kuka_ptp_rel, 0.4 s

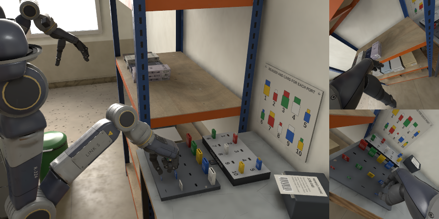R joints -11 -2 3 119 -15 -82 22, 420 -198 38, 1 -1 -100, 96 -29 1, 4, tips 15 33 124, 16 61 125, 6 43 74, -10 40 66, -21 39 60. L joints -87 -60 135 129 76 -107 15, 326 355 259, 0 0 -100, -100 0 0, 96, tips 15 12 123, 21 -106 124, 4 -106 125, -13 -107 122, -28 -104 102. Torso joints 635. Base. Camera 66 -790 583, 46 77 -44, 85 -52 -2

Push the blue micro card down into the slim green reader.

R: PTP_REL {A1 -0.45, A2 -3.87, A3 -0.66, A4 -1.02, A5 -0.46, A6 4.62, A7 2.19}
